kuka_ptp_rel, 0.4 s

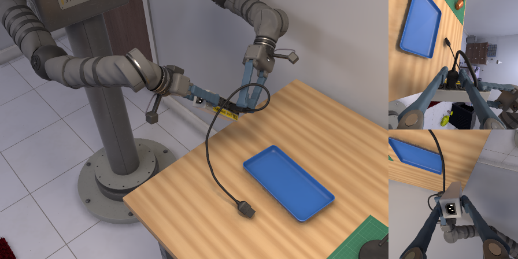R joints 70 0 -33 48 -141 105 62, 696 78 233, 3 71 -71, -89 -31 -35, 44. L joints 55 35 -39 71 -108 70 9, 742 181 186, 46 -71 -53, 3 -59 81, 29. Camera 1418 -371 986, -61 34 -71, 55 83 -7

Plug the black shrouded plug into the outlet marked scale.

R: GRIP(34.8)
L: PTP_REL {A1 -0.93, A2 0.51, A3 0.14, A4 1.80, A5 -0.18, A6 -0.51, A7 1.09}
L: GRIP(0.0)
